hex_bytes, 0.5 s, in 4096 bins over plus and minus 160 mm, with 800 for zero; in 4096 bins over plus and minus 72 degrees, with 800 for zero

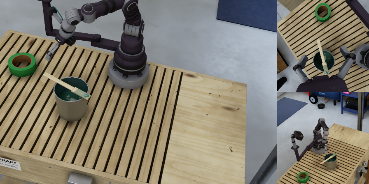R -191 816 911, -32 93 19, 52 0 86, 92. Camera 1956, 7 73 67, 99 -10 0

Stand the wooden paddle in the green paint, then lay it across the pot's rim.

8048167D6804800800000
